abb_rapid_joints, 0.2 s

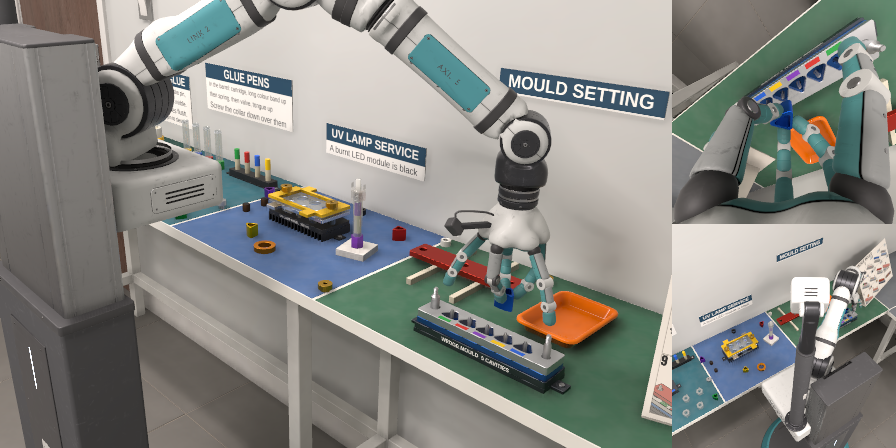R joints 58 50 79 0 52 -61, 400 -536 130, 0 1 -100, 100 5 0, 16, tips 0 -15 146, 89 -29 145, 10 13 146, -10 14 146, -89 -29 145. Torso joints 737. Base. Camera -470 -1050 633, 64 67 -37, 72 -69 1
MoveAbsJ [57.7,49.6,78.8,0.2,51.9,-60.7], vmax, fine, tool0;
g_MoveTo 16.5;
Set_thumb [0.0,-14.9,145.7];
Set_index [89.4,-28.9,145.4];
Set_middle [10.0,13.4,146.3];
Set_ring [-10.0,13.9,145.9];
Set_little [-88.6,-29.3,145.0];
Set_torso [736.8];
Set_base [0.0,0.0,0.0];

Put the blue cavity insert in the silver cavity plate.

MoveAbsJ [59.1,55.8,70.2,0.0,53.6,-60.0], vmax, fine, tool0;
g_MoveTo 1.6;
Set_thumb [0.0,-2.3,138.1];
Set_index [89.4,-28.8,144.6];
Set_middle [-1.4,4.1,138.4];
Set_ring [0.7,5.7,138.9];
Set_little [-88.7,-29.4,145.0];
